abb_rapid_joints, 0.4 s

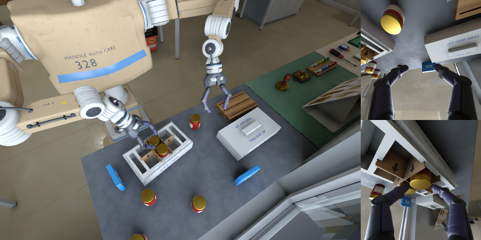R joints 83 9 -93 102 -57 -28 27, 399 49 102, 32 47 -82, -83 56 0, 49, tips 0 -34 146, 0 31 147. L joints 116 68 -115 127 -56 -18 40, 437 332 177, 55 -15 -82, 27 96 0, 55, tips 0 36 146, 0 -35 146. Torso joints 517. Base. Camera 750 -44 741, -49 31 -82, 51 86 2
T_ROB_R: MoveAbsJ [83.3,9.0,-93.1,102.0,-56.6,-27.8,27.2], vmax, fine, tool0;
T_ROB_R: g_MoveTo 48.5;
T_ROB_R: Set_thumb [0.0,-33.7,145.9];
T_ROB_R: Set_index [0.0,31.5,146.6];
T_ROB_L: MoveAbsJ [115.9,67.7,-115.2,127.4,-56.5,-17.5,39.8], vmax, fine, tool0;
T_ROB_L: g_MoveTo 54.5;
T_ROB_L: Set_thumb [0.0,36.2,146.0];
T_ROB_L: Set_index [0.0,-34.9,146.3];
Set_torso [516.5];
Set_base [0.0,0.0,0.0];

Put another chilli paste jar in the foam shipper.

T_ROB_R: MoveAbsJ [86.6,14.0,-91.7,98.8,-56.7,-23.8,26.7], vmax, fine, tool0;
T_ROB_R: g_MoveTo 59.0;
T_ROB_R: Set_thumb [0.0,-37.9,145.8];
T_ROB_R: Set_index [0.0,37.7,146.6];
T_ROB_L: MoveAbsJ [115.7,67.7,-115.3,127.3,-56.2,-17.7,39.7], vmax, fine, tool0;
T_ROB_L: g_MoveTo 54.6;
T_ROB_L: Set_thumb [0.0,36.4,146.0];
T_ROB_L: Set_index [0.0,-35.2,146.4];
Set_torso [517.8];
Set_base [0.1,0.0,0.0];
